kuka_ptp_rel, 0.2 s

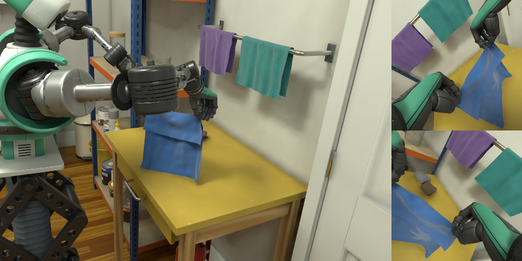R joints 114 54 -110 113 74 -44 39, 517 -108 1109, 12 8 -99, 86 50 14, 0, tips 16 44 122, 21 57 125, 4 55 124, -13 52 122, -28 54 110. L joints 116 46 -107 134 56 -77 92, 418 68 1110, 15 0 -99, -99 5 -15, 0, tips 15 -48 121, 21 -56 125, 4 -56 125, -12 -52 121, -28 -54 109. Torso joints 338. Base. Camera -59 -1067 1515, 47 80 -38, 87 -48 7

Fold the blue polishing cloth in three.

R: PTP_REL {A1 1.51, A2 1.75, A3 0.34, A4 5.62, A5 -6.47, A6 -5.53, A7 11.40}
L: PTP_REL {A1 0.00, A2 4.50, A3 -0.05, A4 -0.89, A5 -0.12, A6 6.65, A7 -9.00}
L: GRIP(0.4)
